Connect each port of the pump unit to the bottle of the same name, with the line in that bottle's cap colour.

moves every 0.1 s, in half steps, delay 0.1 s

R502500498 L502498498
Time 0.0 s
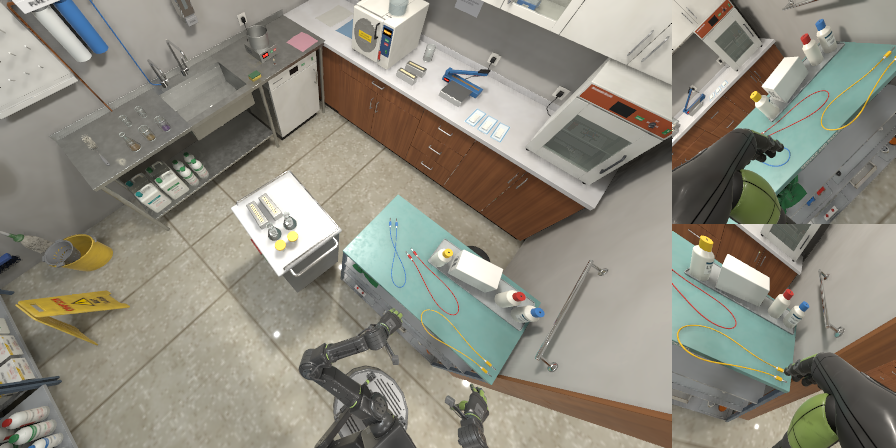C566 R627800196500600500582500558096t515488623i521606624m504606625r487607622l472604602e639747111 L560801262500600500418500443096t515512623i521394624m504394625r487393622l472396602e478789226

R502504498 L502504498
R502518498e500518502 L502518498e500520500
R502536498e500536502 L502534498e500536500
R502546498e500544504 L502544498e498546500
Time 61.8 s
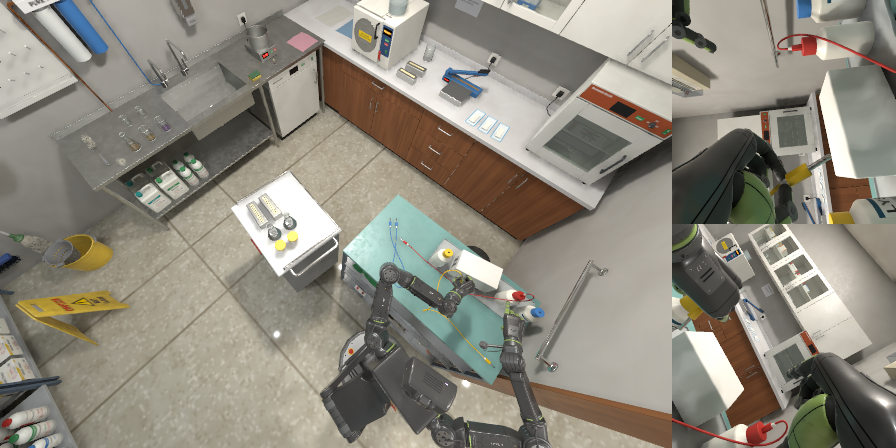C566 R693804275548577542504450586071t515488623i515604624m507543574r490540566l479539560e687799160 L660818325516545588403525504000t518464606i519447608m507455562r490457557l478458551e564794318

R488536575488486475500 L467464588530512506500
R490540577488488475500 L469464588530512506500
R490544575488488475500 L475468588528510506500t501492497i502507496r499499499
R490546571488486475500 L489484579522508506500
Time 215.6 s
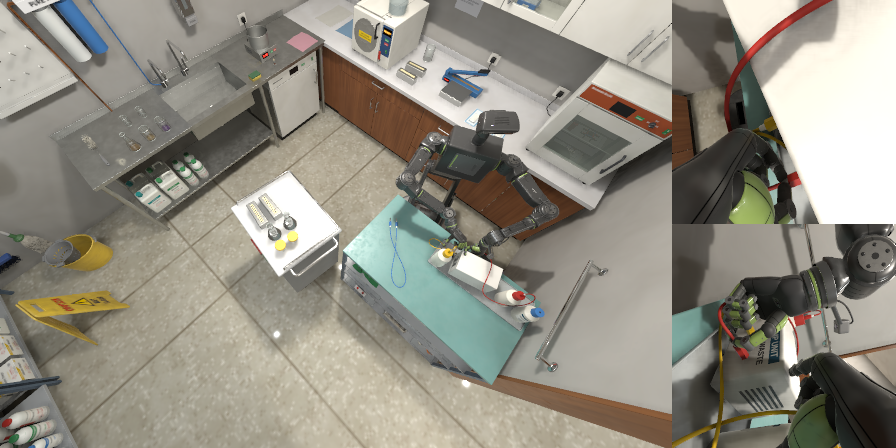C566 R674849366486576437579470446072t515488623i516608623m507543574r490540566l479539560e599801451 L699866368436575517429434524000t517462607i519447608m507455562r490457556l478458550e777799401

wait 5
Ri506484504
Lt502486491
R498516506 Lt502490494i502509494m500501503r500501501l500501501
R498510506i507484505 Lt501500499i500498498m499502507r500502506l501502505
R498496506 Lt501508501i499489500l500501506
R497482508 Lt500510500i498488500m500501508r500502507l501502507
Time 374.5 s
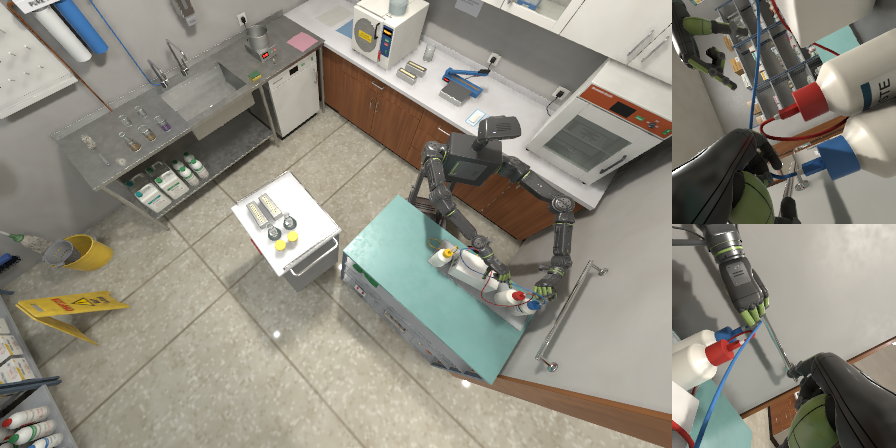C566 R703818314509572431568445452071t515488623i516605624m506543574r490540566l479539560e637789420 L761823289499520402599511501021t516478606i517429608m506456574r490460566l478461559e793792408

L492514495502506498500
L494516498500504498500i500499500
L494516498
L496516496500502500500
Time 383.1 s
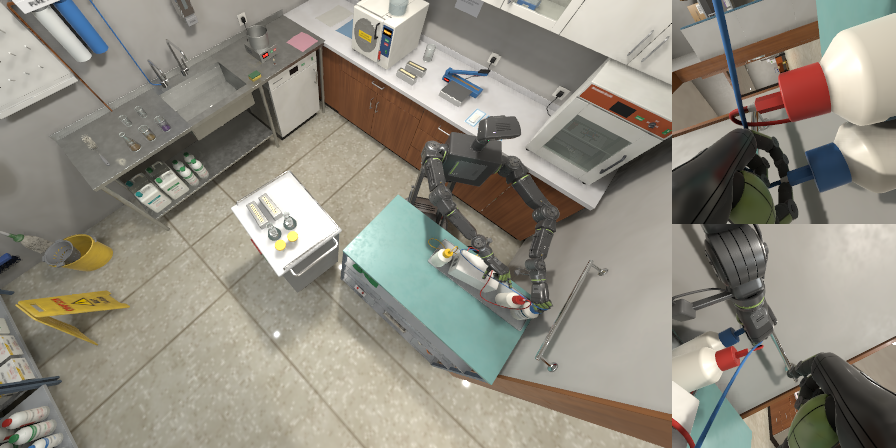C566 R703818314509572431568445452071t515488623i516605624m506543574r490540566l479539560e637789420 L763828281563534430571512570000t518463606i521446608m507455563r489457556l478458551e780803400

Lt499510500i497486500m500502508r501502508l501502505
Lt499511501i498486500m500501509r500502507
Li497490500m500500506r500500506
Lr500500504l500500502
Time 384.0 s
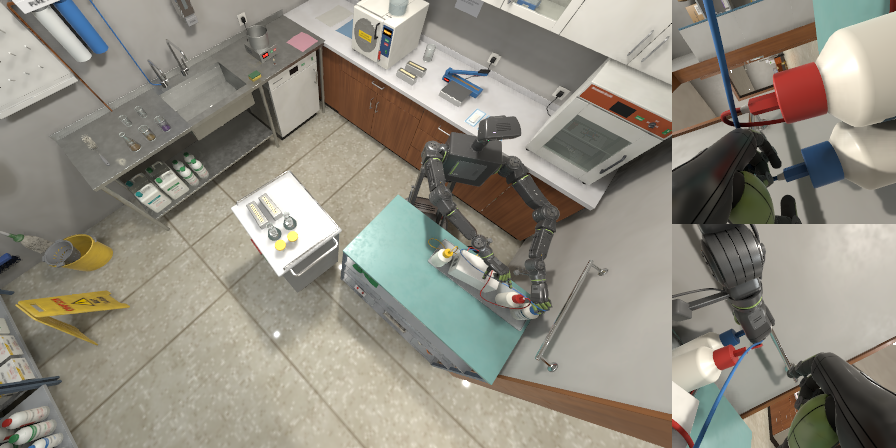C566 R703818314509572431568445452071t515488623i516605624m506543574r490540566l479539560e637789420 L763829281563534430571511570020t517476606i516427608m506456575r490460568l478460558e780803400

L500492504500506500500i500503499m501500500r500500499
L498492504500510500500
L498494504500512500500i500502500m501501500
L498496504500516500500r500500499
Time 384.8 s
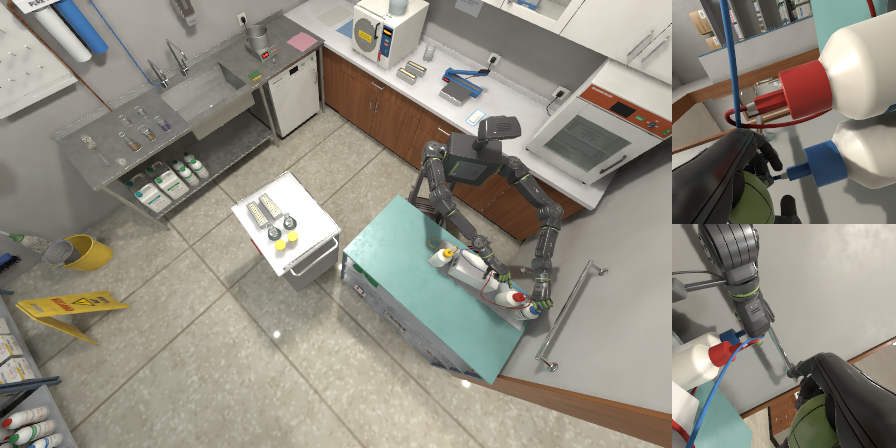C566 R703818314509572431568445452071t515488623i516605624m506543574r490540566l479539560e637789420 L763828281549533420582512556017t517476606i517431607m507457574r490460566l478461560e785802403

L500496506500520498500i499500500m499500500
R497498508 L498498506500520500500
L500498504500518500500
L500498504500518500500
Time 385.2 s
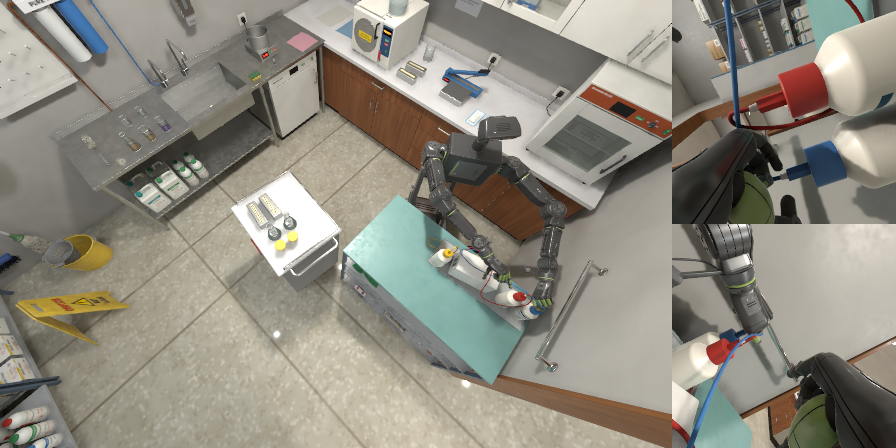C566 R703818314509572431568445452071t515488623i516605624m506543574r490540566l479539560e637789420 L762828281537533413590511543017t517476606i517431607m506457574r490459566l478461560e787799404

L500498506500518500500m500499501
L500498506498518500500
L500498506498518500500i500500501
L500498504500518498500
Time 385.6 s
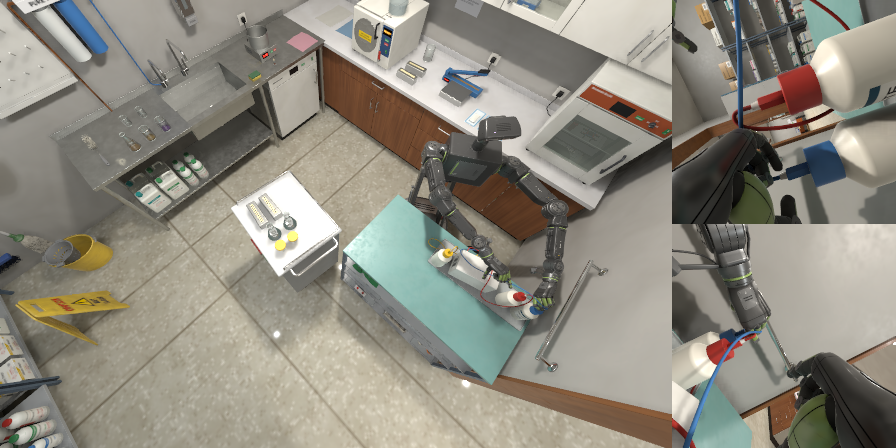C566 R703818314509572431568445452071t515488623i516605624m506543574r490540566l479539560e637789420 L762828281524532408595512529018t517476606i517431607m506456574r490459566l478461560e787796404

L500496506500518498500m501500500r500501500
L499498512498514500500i500500499
L501498516498508500500
L502498520498506500500
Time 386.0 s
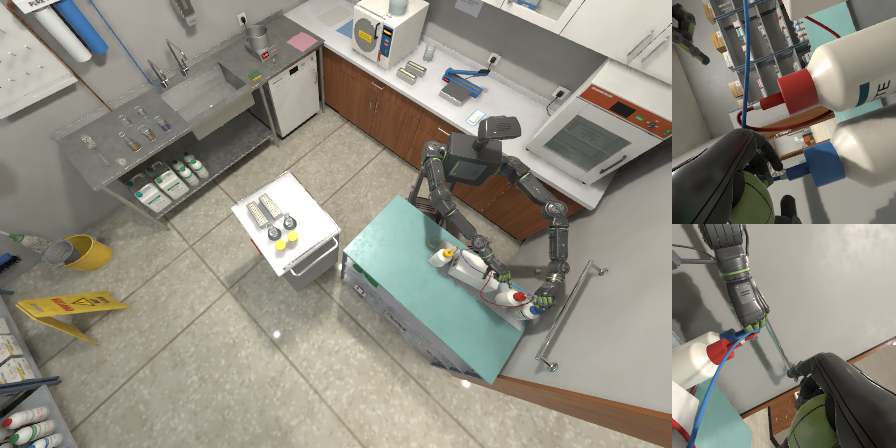C566 R703818314509572431568445452071t515488623i516605624m506543574r490540566l479539560e637789420 L762827281513531406598511517018t517476606i517431608m506456574r490460566l478461560e786795403

L504498520
L504498522498502500500r500500501
L506496523498502500500
L508498521
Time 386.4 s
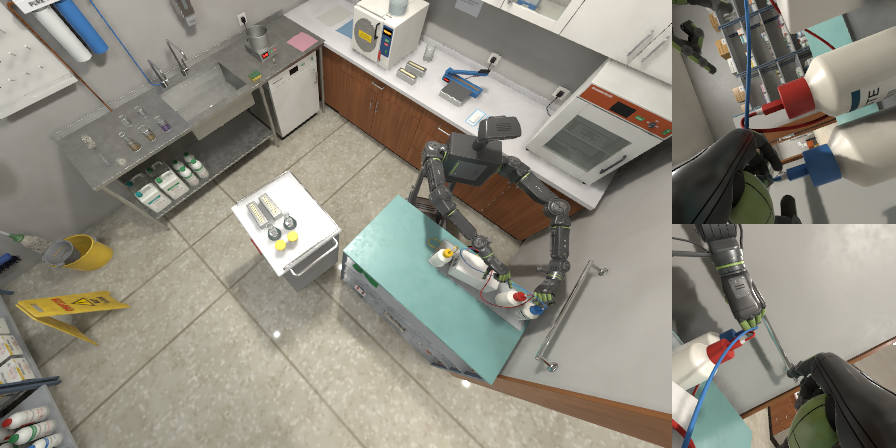C566 R703818314509572431568445452071t515488623i516605624m506543574r490540566l479539560e637789420 L763828285510530405598512514018t517476606i517431607m507456574r490460566l478461560e790795406

L510498519i500500501
L512498519498500500500
L512496521
L512498519
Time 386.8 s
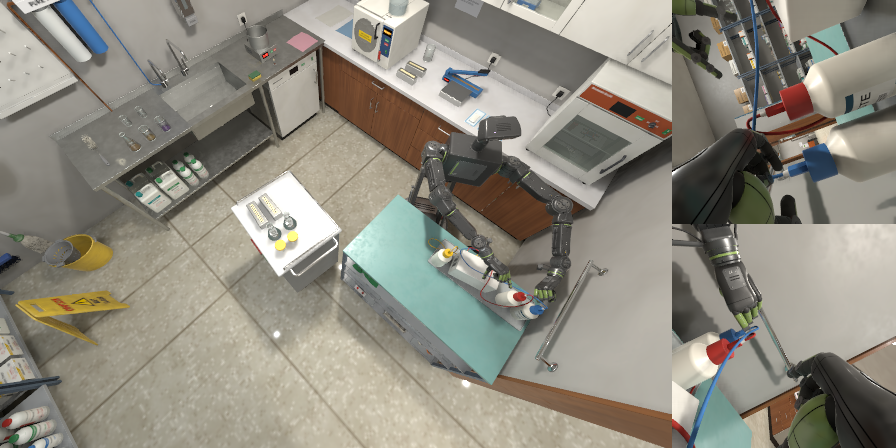C566 R703818314509572431568445452071t515488623i516605624m506543574r490540566l479539560e637789420 L765828288509529405598512513018t517476606i517430608m507456574r490460567l478461560e795795409

L509496517498500500500i500500499r500500499
L505496512
L503498508
hold
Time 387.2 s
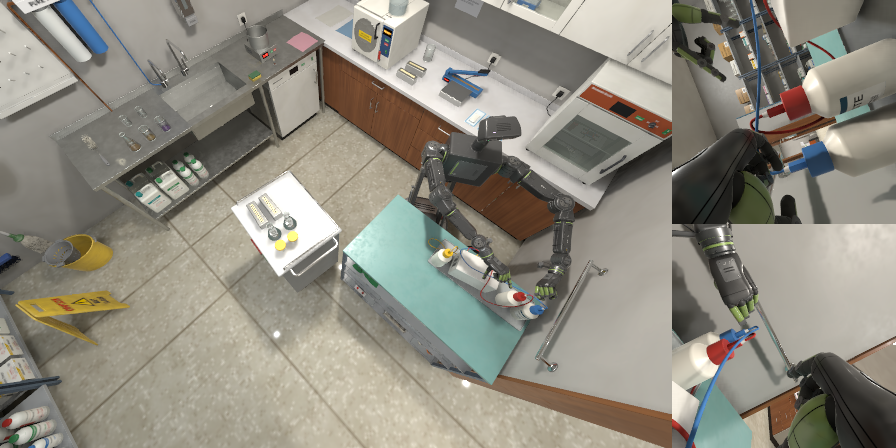C566 R703818314509572431568445452071t515488623i516605624m506543574r490540566l479539560e637789420 L768828291510528404598512513018t517476606i517431607m507456574r490460566l478461560e798796412

hold
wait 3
L498496502
hold
hold
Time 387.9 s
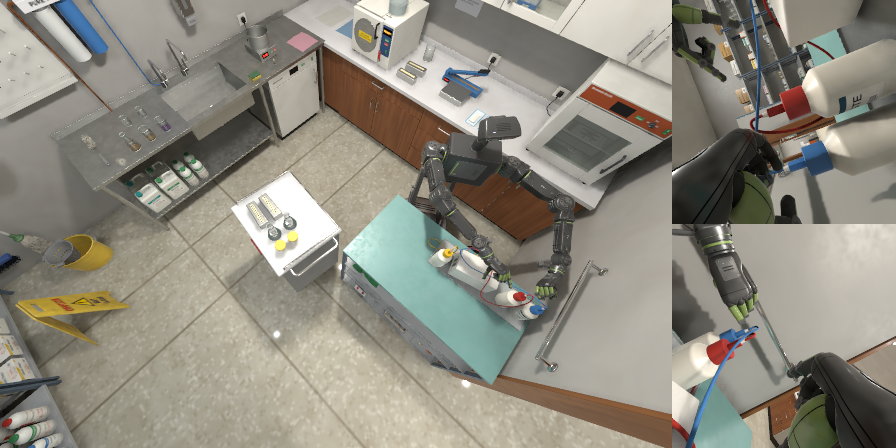C566 R703818314509572431568445452071t515488623i516605624m506543574r490540566l479539560e637789420 L768828291509528404598512513018t517476606i517431607m507456574r490460566l478461560e799796412

hold
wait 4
R495486508500502498500 L501494510t498510503i498489503
R491472509500504498500 L505494516498502500500t499514511i498481516
R483448515502506498500 L510492529496504500500t499517515i499486515
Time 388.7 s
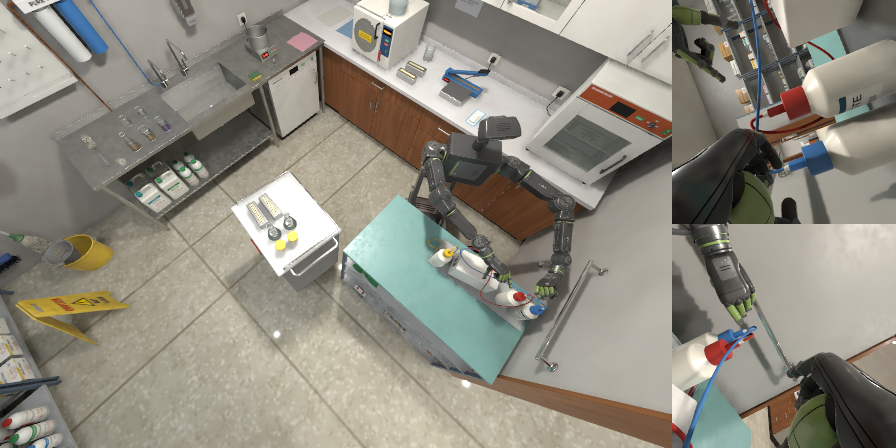C566 R703816314508572431568445451071t515488623i516605624m506543574r490540566l479539560e637788420 L768828292509528404598512513027t516482609i516424611m507456574r490460566l478461560e799796412

R474430520502510498500 L513492539496506500500t499510512
R459424531504512498500 L514488547494506500500i500498502
R449430540504514496500 L514486551494506500500t500500501
R438442549504516496500 L512486551494506500500t501501501
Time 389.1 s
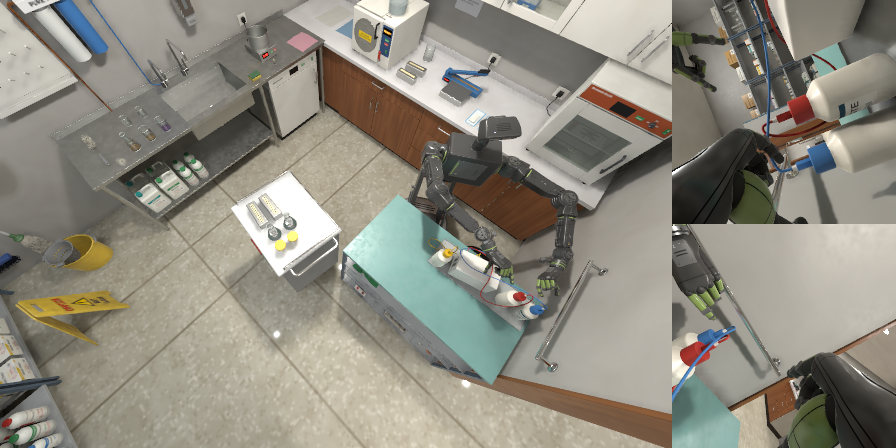C566 R696802318504574432563445445071t515488623i516605624m506543574r490540566l479539560e630780422 L772826301506524403599512509046t515495623i515412624m507456574r490460566l478461560e806796419

R433456555504514496500 L508482549494506500500t500502500
R429462558504514496500 L504480548496504500500
R429464558506514499500 L502476548496504500500
R429464558506514499500 L500474548496506502500
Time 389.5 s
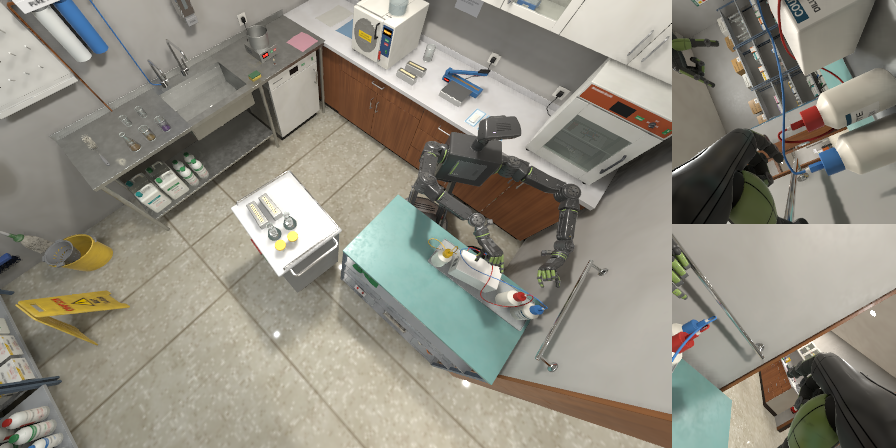C566 R681792330499575434555446436071t515488623i516605624m506543574r490540566l479539560e613772428 L773822311502520402599512505047t515496623i515411624m507456574r490460566l478461560e813797428

R429466558506514497500 L500476548494506501500
R429466558506514497500 L498474548494506500500
R429466558506514499500 L498474546496504500500
R433468555504512498500 L498474544496504500500
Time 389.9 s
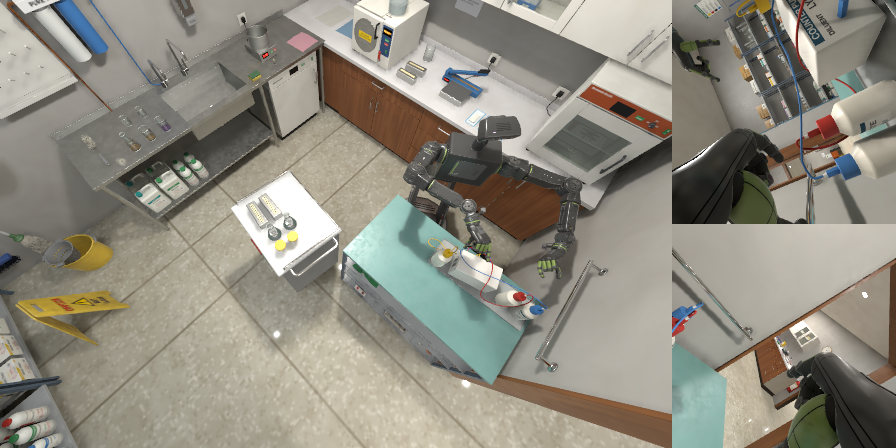C566 R665785342493578438546447429071t515488623i516605624m506543574r490540566l479539560e599766438 L773817321498516401599512500048t515496623i515411624m507456574r490460566l478461560e819796438

R440470547504512498500 L499478540496504500500
R457478535504510498500 L498484528498504500500
R474486522 L499488516498502500500
R487494511502502500500 L499494508
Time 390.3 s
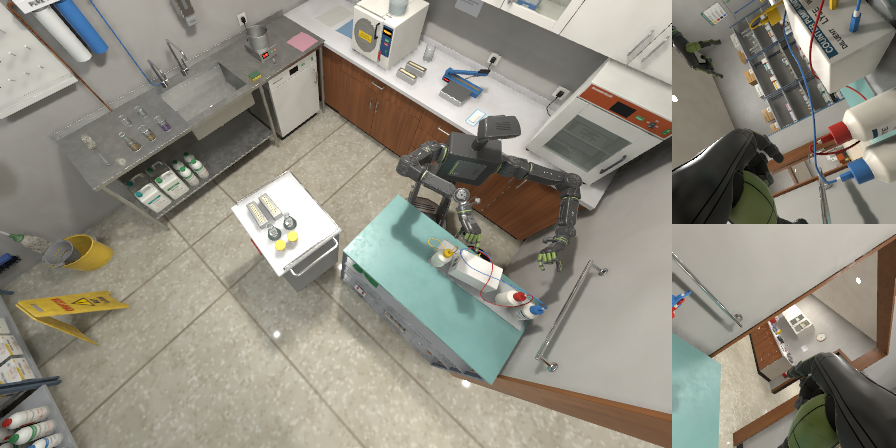C566 R654779351490580441540449424071t515488623i516605624m506543574r490540566l479539560e591763447 L773813328495514401599512497048t515496623i515411624m507456574r490460566l478461560e822797445

hold
hold
hold
hold
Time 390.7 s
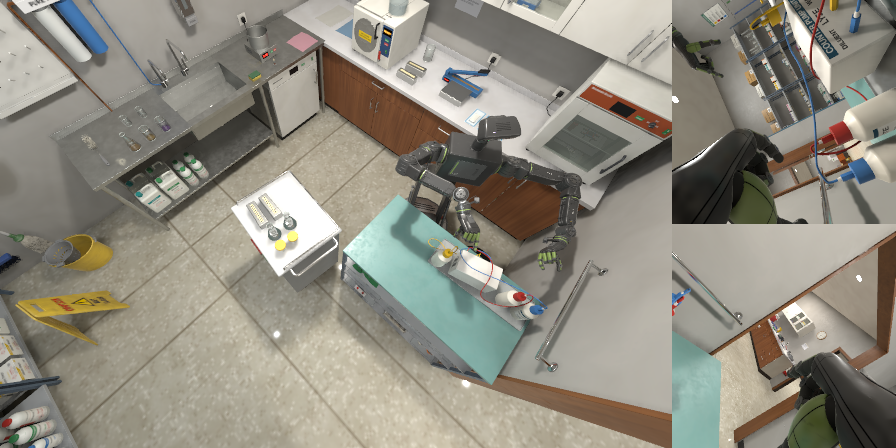C566 R653779352489580441539449423071t515488623i516605624m506543574r490540566l479539560e590763448 L773813329495514401599512497048t515496623i515411624m507456574r490460566l478461560e822797445

hold
hold
hold
hold
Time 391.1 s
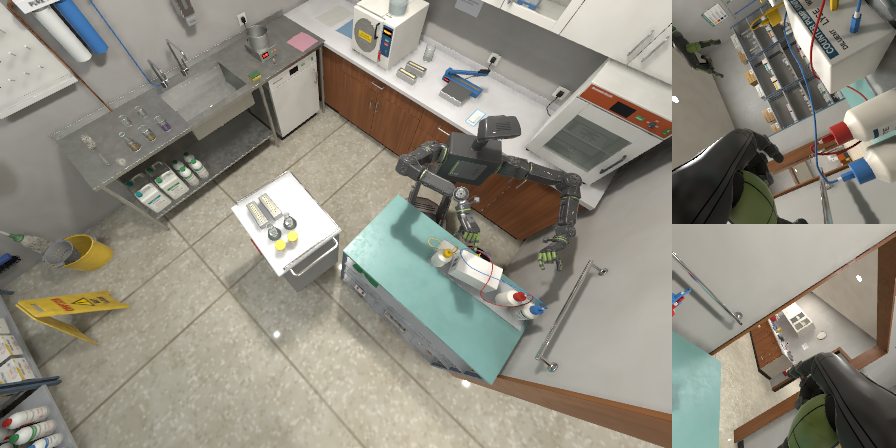C566 R653779352489580441539449423071t515488623i516605624m506543574r490540566l479539560e590763448 L773813329495514401599512497048t515496623i515411624m507456574r490460566l478461560e822797445

hold
hold
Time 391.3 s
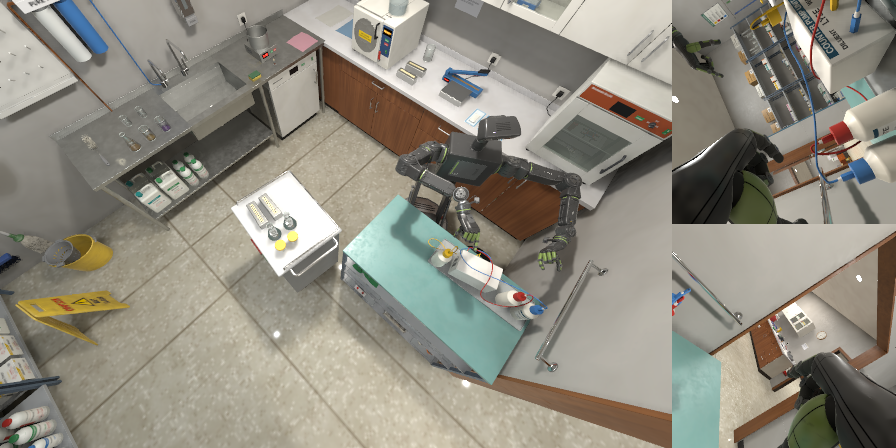C566 R653779352489580441539449423071t515488623i516605624m506543574r490540566l479539560e590763448 L773813329495514401599512497048t515496623i515411624m507456574r490460566l478461560e822797445

hold
hold
hold
hold
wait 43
done
